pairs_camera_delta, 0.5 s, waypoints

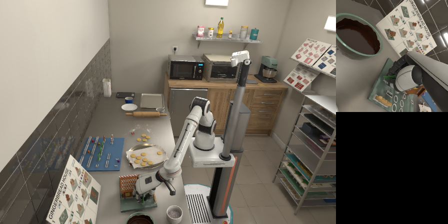R -143 503 1287, -17 74 65, -96 1 -26, 1, tips 21 56 177, 33 78 178, 9 78 178, -14 61 79, -31 59 72. Base. Camera 1100, 6 -89 -46

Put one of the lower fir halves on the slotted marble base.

position x=+0 y=+0 z=+0 rotation rx=-0.1 ry=+0.2 rz=-0.5 grip=+7 thumb thumb_x=+0 thumb_y=-3 thumb_z=+0 index index_x=+0 index_y=+4 index_z=+0 middle middle_x=+0 middle_y=+3 middle_z=+0 ring ring_x=+0 ring_y=+0 ring_z=+0 little little_x=+1 little_y=+0 little_z=+0 | base forward=+0 left=+0 turn_left=+0.0
